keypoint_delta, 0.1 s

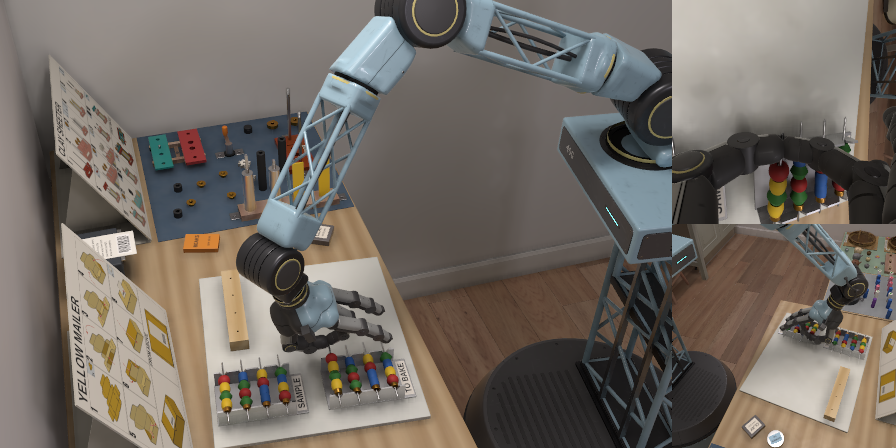R -11 1164 1080, 33 91 24, 92 -37 12, 0, tips 0 -11 158, 30 102 173, 0 6 160, -30 102 172. Camera 1228, 0 63 77, 100 0 0

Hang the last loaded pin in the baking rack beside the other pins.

R499505504502503491502502491t500502499i500500500m500495498r500500500
